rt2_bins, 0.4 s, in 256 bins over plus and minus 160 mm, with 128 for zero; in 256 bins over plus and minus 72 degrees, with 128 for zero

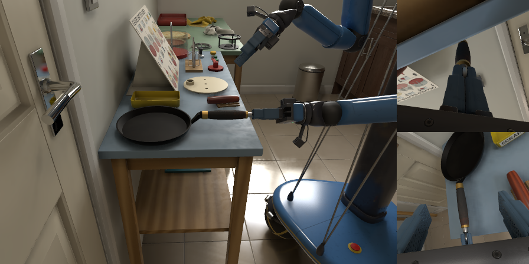R 464 -189 183, 80 15 -57, -27 -77 -58, 94. L 474 -64 44, 94 -33 0, 27 78 57, 6. Base. Camera 911 543 418, -33 -79 -52, -93 38 1

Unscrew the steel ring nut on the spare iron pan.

0 128 128 128 128 128 128 0 128 128 128 82 143 125 161 128 128 128
